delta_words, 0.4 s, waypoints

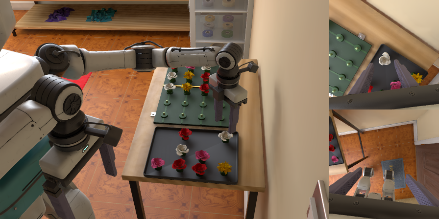R -191 589 421, 0 100 0, -44 0 -90, 128. L 140 804 835, -1 100 0, 52 0 -86, 60. Base. Camera 889, -5 66 75, 100 7 0

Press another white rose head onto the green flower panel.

R left 1 up 1 tipaway 0 L right 3 down 6 near 4 tipright 1 B500500500
